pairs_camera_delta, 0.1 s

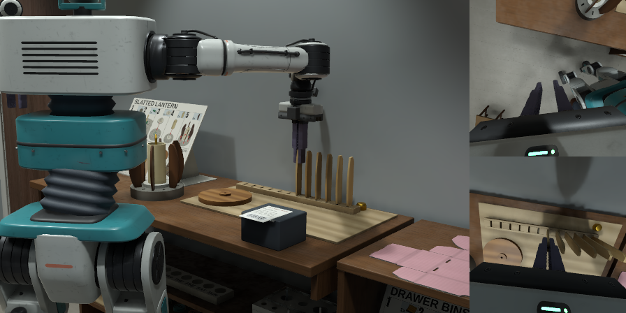R 193 7 1760, 0 98 19, 74 13 -66, 5. L -613 -149 1661, 0 98 19, 92 8 -38, 30. Base. Camera 482, 0 -98 -19

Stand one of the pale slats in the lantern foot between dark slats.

R: position x=-3 y=-27 z=-4 grip=-5 | L: position x=+0 y=+0 z=+0 | base forward=+0 left=+0 turn_left=+0.0
